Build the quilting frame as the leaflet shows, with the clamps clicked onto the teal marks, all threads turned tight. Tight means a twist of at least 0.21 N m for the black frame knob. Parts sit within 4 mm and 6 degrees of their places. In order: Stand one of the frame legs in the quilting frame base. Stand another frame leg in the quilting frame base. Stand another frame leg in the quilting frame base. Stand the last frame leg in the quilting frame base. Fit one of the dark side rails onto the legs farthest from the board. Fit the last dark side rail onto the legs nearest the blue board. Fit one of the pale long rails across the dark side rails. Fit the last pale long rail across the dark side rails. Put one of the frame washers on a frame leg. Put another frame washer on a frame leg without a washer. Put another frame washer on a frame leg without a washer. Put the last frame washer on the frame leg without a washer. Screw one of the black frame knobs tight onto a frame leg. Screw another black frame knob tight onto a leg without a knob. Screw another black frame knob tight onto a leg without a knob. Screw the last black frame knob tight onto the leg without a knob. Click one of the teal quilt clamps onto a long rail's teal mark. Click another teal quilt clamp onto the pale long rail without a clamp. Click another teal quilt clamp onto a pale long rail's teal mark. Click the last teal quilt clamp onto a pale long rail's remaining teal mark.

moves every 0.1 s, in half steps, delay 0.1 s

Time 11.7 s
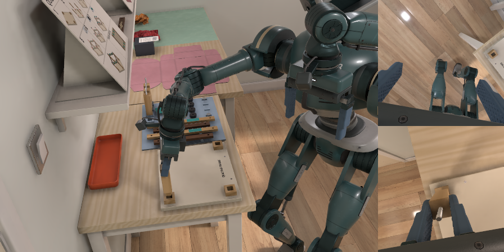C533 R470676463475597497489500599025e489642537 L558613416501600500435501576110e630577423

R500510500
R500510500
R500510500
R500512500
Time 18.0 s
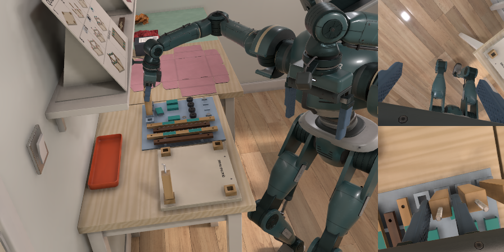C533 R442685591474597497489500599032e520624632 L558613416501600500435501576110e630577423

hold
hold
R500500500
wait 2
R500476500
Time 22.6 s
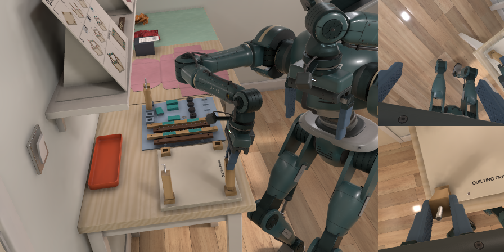C533 R518679469475597497488500599025e490627534 L558613416501600500435501576110e630577423

R500510500
R500512500
R500512500
R500510500
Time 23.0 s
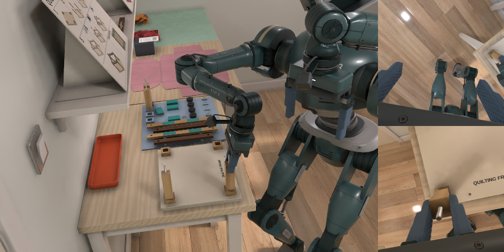C533 R518681469475597497488500599025e490629534 L558613416501600500435501576110e630577423

R500510500
R500508500
R500500500
hold
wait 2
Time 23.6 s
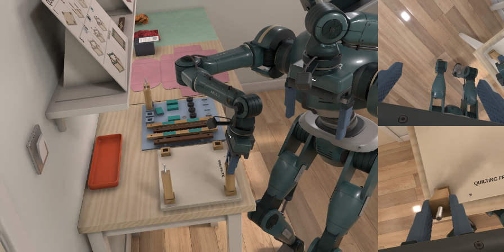C533 R518682469475597497488500599025e490630534 L558613416501600500435501576110e630577423

hold
hold
R500500500500500500510
R500500500500500500507
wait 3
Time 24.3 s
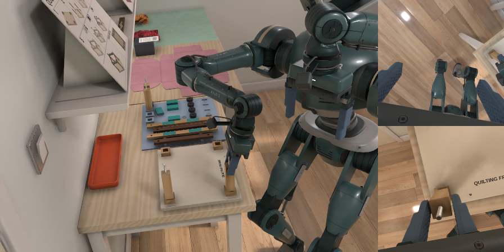C533 R518682469475597497488500599032e490630534 L558613416501600500435501576110e630577423

hold
R500496500
R507474501
R511448504
R502428514e498440514
R490426529e493434532
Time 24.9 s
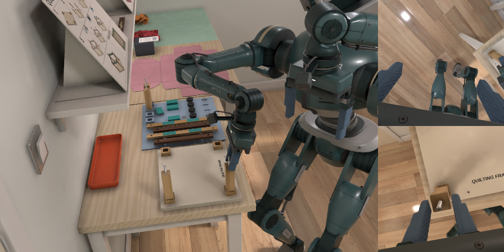C533 R519676469475597497488500599032e490627533 L558613416501600500435501576110e630577423

R470454559e481468562
R456488583e471500592
R450504595e473508606
R450506595
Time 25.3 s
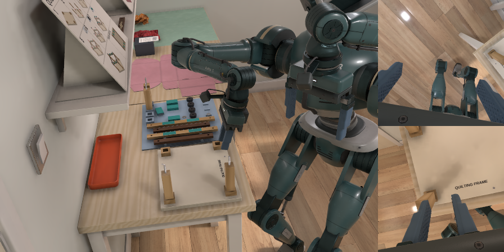C533 R511666484475597497488500599032e485619553 L558613416501600500435501576110e630577423

R450506595
R450506595
R449506598500502500500
R449506598
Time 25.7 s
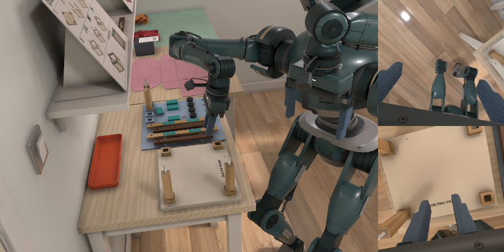C533 R500668505475597496488501599032e485623579 L558613416501600500435501576110e630577423

R450506595
R450506595
R450506595
R450506595
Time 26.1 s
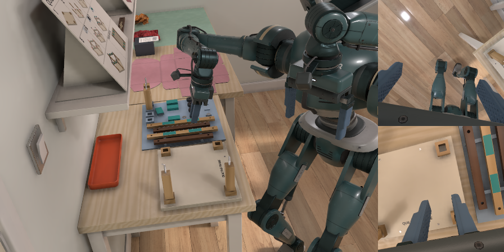C533 R489669526475597496489501599032e494627605 L558613416501600500435501576110e630577423

R451504597
R451504597
R453506596
R450506595
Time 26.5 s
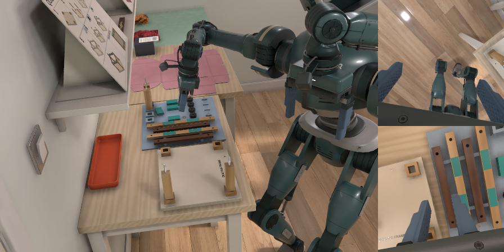C533 R479670545475597496489501599032e505629620 L558613416501600500435501576110e630577423

R450506595
R451506597e557510539
R453504596e550512531 Le499502503
R452504594e544510523
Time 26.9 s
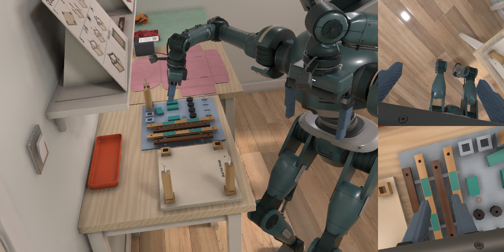C533 R468671566475597496489501599032e520631632 L558613416501600500435501576110e630578423

R450506595e535504518
R452506594e526502512
R453506591e517502507
R454504589e512500506
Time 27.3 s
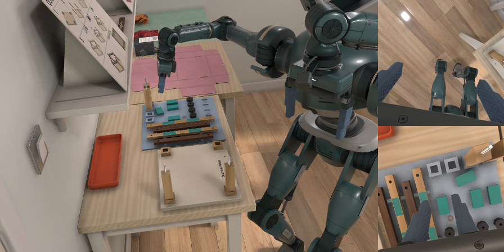C533 R457672587475597496489501599032e528632636 L558613416501600500435501576110e630577423

R464504573e505502502
R473502551
R485500525
R496500506
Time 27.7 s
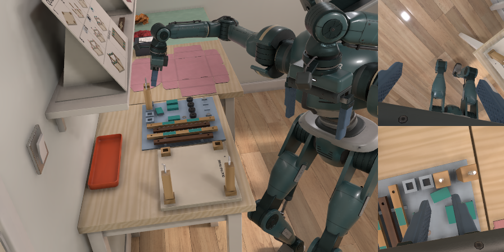C533 R448673603474597496489501599032e530633637 L558613416501600500435501576110e630577423

R500500500
hold
R497502499
R486512498
R471526496
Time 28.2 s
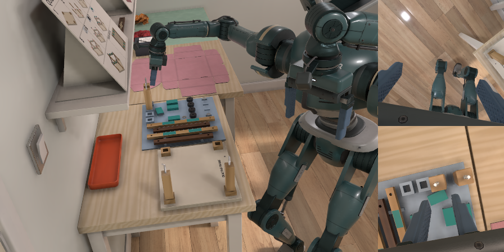C533 R447673603474596497489500599032e529632636 L558613416501600500435501576110e630577423

R470534497
R474538497
R483536497
R490530498
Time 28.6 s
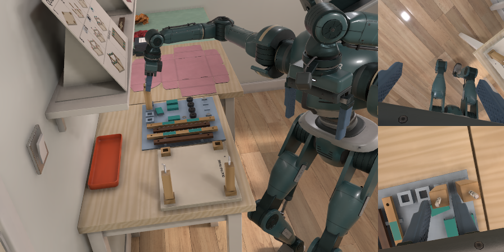C533 R441681603474597497489500599032e524632634 L558613416501600500435501576110e630577423

R496516500
hold
R500500500
hold
R500500500500500500468
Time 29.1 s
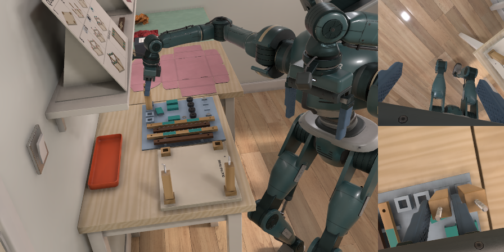C533 R440684603474597497489500599032e524632634 L558613416501600500435501576110e630577423

hold
hold
hold
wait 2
R500476500
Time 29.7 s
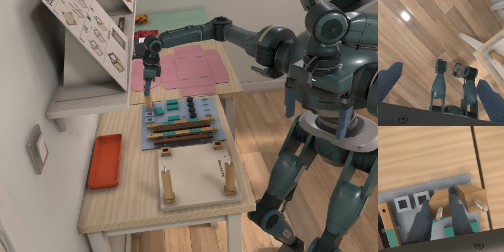C533 R440684603474597497489500599025e524632634 L558613416501600500435501576110e630577423

R501452497
R507450477
R512462452
R520480426
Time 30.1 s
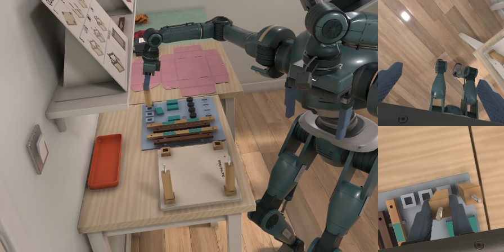C533 R441677601474596497489501599025e523631634 L558613416501600500435501576110e630577423

R527494407
R529500398
R528502396
R528502396
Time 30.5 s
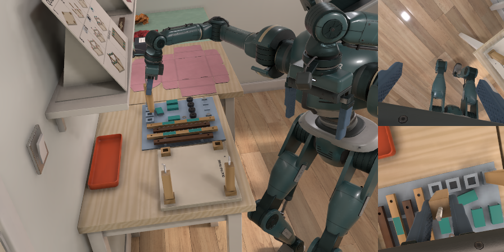C533 R446674581474596497489500599025e519630631 L558613416501600500435501576110e630577423

R529502395
R529500395
R529500398
R529502398
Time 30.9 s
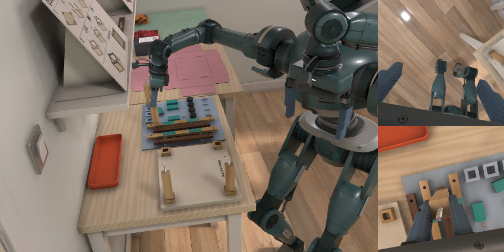C533 R453674558474597497489500599025e508630623 L558613416501600500435501576110e630577423

R528502396e446492437 Le500500500
R529500398
R528498402
R524502420
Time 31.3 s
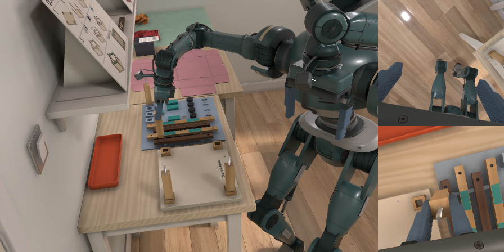C533 R461675533475597497489500599025e494628605 L558613416501600500435501576110e630577423

R515502444
R507500472
R503500492
hold
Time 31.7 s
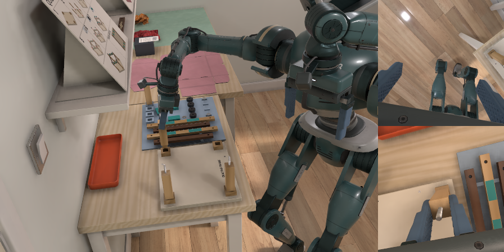C533 R463675523475597497489501599025e491628599 L558613416501600500435501576110e630577423

hold
hold
R500504500
R500508500
R500512500502498499500
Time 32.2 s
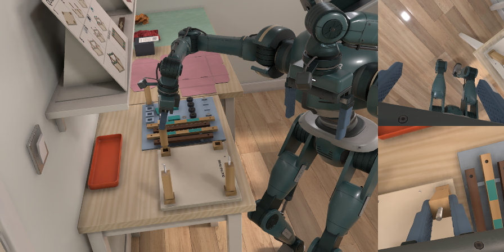C533 R464676523475597496489501599025e491628599 L558613416501600500435501576110e630577423

R498512501
R498510501
R500510500
R502512499
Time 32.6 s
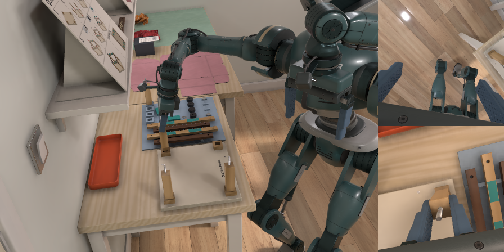C533 R463678523475597497488500599025e490629599 L558613416501600500435501576110e630577423

R500512500
R500510500
R500510500
R500510500
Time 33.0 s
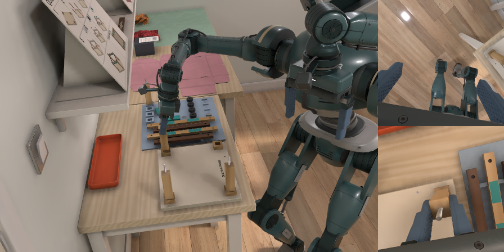C533 R464681523475597497488500599025e490630599 L558613416501600500435501576110e630577423

R500510500
R500510500
hold
R500500500
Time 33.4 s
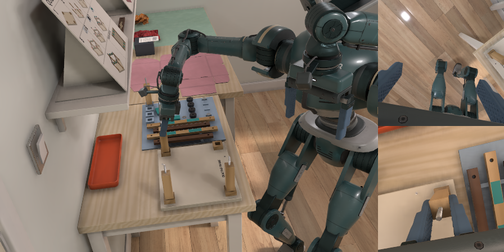C533 R464682523475597497488500599025e490630599 L558613416501600500435501576110e630577423

hold
hold
hold
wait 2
R500500500500500500510
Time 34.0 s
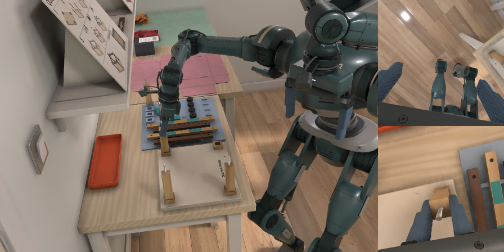C533 R464682523475597497488500599025e490630599 L558613416501600500435501576110e630577423

R500500500500500500507
hold
hold
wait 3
R504482500
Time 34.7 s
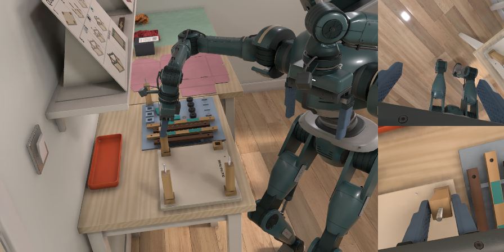C533 R464682523475597497488500599032e490630599 L558613416501600500435501576110e630577423

R510454502
R508432512
R500424529
R490446558
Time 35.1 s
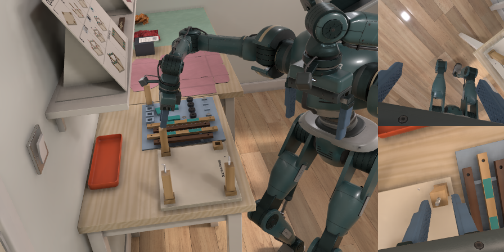C533 R465671525475597497488500599032e491628600 L558613416501600500435501576110e630577423

R482482588
R479504603
R480510607
R480510607
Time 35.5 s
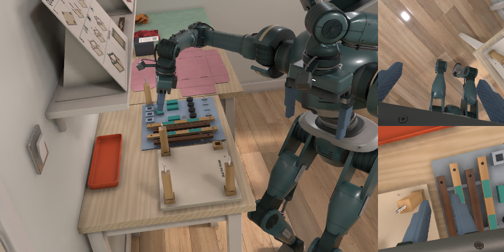C533 R460668547475597497488500599032e503629617 L558613416501600500435501576110e630577423

R480510607
R479510605
R479510605e561508548
R480508607e559512540
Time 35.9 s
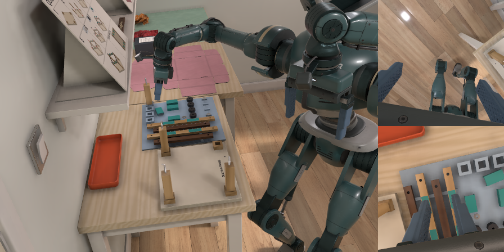C533 R455670570475597497488500599032e517630629 L558613416501600500435501576110e630577423

R480508607e553512532 Le499502503
R479508605e547508524
R479508605501502502500e541508520
R479510605
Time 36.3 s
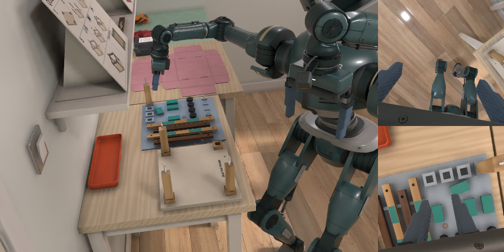C533 R451671594474597497488500599032e527633636 L558613416501600500435501576110e630577423

R480510603500500500500
R484506587
R487504566
R493502537
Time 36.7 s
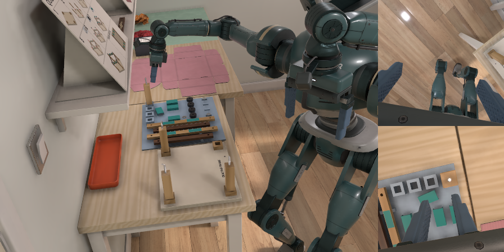C533 R447673613474597497488500599032e532633638 L558613416501600500435501576110e630577423

R497502512
hold
hold
R485512496
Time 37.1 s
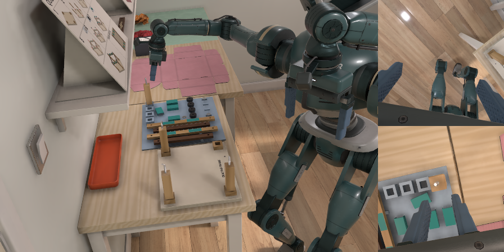C533 R446673615474597497488500599032e532633638 L558613416501600500435501576110e630577423

R471526496
R470534497
R474536497
R481534498
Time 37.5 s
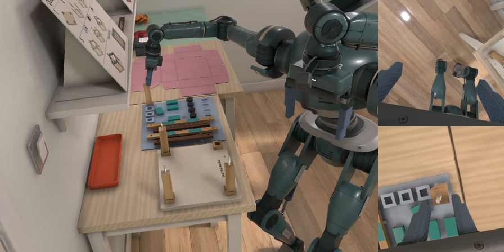C533 R441679614474597497488500599032e528632636 L558613416501600500435501576110e630577423

R490530498
R496518500
hold
hold
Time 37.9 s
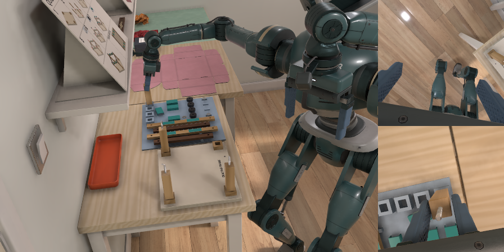C533 R439684614474597497488500599032e526632635 L558613416501600500435501576110e630577423

hold
R500500500498500501468
hold
hold
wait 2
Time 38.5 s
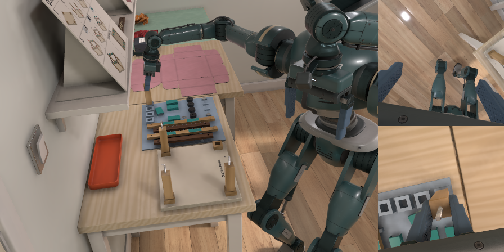C533 R439684614474596496488501599025e526632635 L558613416501600500435501576110e630577423

hold
R500476500
R504454498
R513452485
R525460468e508508503
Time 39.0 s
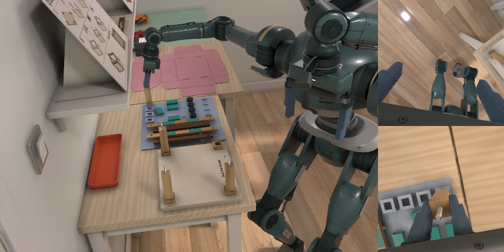C533 R439678613474596496488501599025e527632635 L558613416501600500435501576110e630577423

R542476449
R557492433
R563500423
R564502421
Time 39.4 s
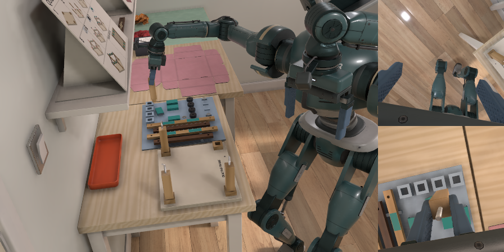C533 R448674603473596497488500599025e530633637 L558613416501600500435501576110e630577423

R566504420e508502503
R567504421501500497500e500506500
R566502420e492502497
R565502418e484496494
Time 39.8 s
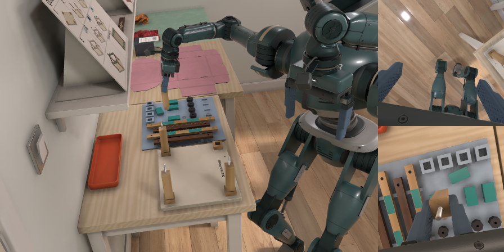C533 R463674586474596497488500599025e532633638 L558613416501600500435501576110e630577423

R564502421e478496491
R564502421e470498488
R566500420e457494481
R566500420e449496471
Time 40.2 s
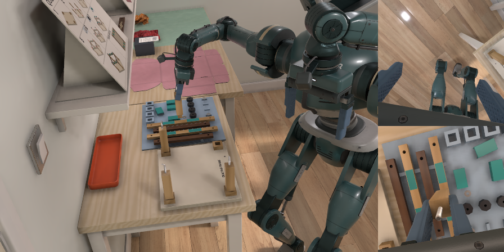C533 R477674568474597497488500599025e527632636 L558613416501600500435501576110e630577423

R564502421
R555500425
R533502453
R510500484
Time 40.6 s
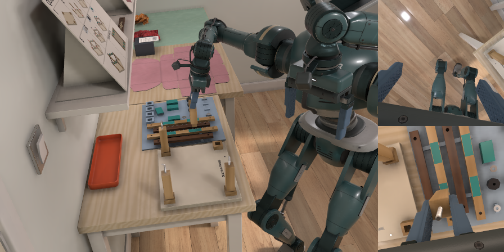C533 R492675550475597497488500599025e512630626 L558613416501600500435501576110e630577423

hold
hold
hold
R502500495
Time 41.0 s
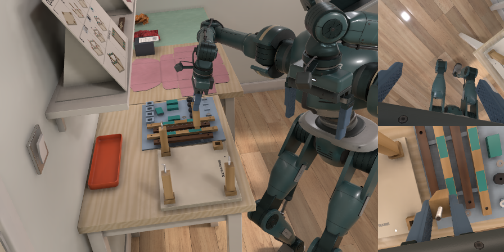C533 R493675549475597497488500599025e512630626 L558613416501600500435501576110e630577423

R503500492
hold
hold
hold
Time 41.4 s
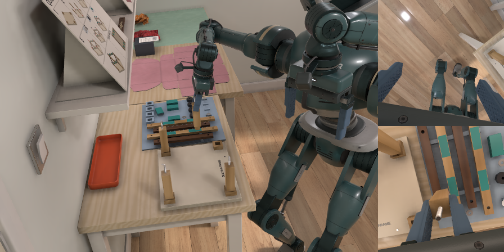C533 R493675548475597497488500599025e511630625 L558613416501600500435501576110e630577423

R501500497
R502500495
R503500496
hold
hold
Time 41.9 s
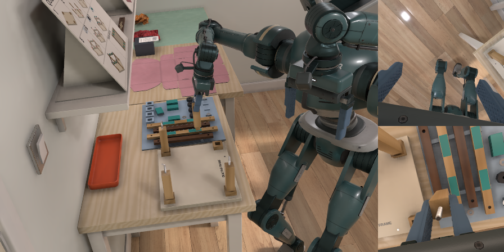C533 R493675548475597497488500599025e510630624 L558613416501600500435501576110e630577423

hold
R500494500
R500490500
hold
hold
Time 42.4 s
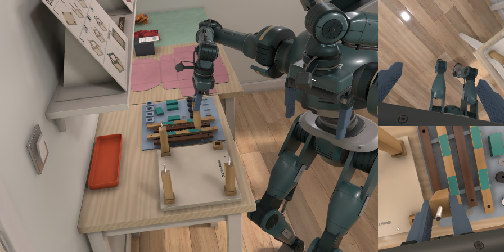C533 R494674548475597497488500599025e510630624 L558613416501600500435501576110e630577423

hold
R506498486499500498500
R508498485
R504500494
